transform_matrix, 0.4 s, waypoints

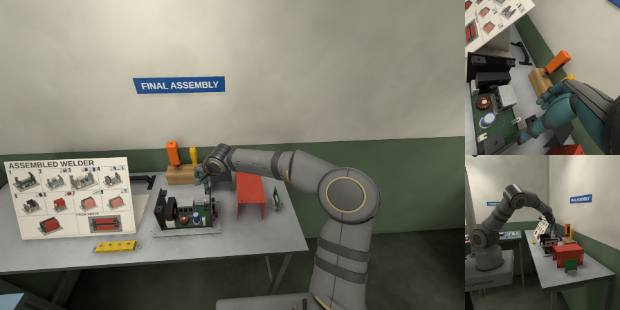R 507 233 178, -5 6 -100, 85 52 -1, 48, tips 13 -4 105, 18 56 105, 3 56 105. Base. Camera 25 153 713, 77 -5 -64, -7 -100 0
matrix: -0.521 0.852 -0.051 0.507 0.850 0.523 0.064 0.233 0.081 -0.010 -0.997 0.178; gripper: 0.048; thumb: 0.013 -0.004 0.105; index: 0.018 0.056 0.105; middle: 0.003 0.056 0.105
base: 0.000 0.000 0.000

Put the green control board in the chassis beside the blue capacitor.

matrix: -0.749 0.661 0.053 0.522 0.658 0.750 -0.058 0.152 -0.078 -0.008 -0.997 0.168; gripper: 0.037; thumb: 0.013 0.008 0.104; index: 0.018 0.056 0.106; middle: 0.003 0.057 0.105
